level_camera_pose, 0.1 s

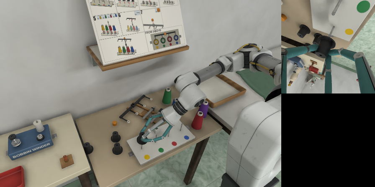R 28 673 510, -66 73 -16, 23 0 -97, 17, tips 0 -34 199, 4 4 198, -4 3 198. Camera 787, 1 63 78, 100 -2 0
R507668377434573484523500403017t500500500i500500500m500500500

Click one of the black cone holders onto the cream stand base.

R507670377434573484524500403017t500514497i485490493m515491493
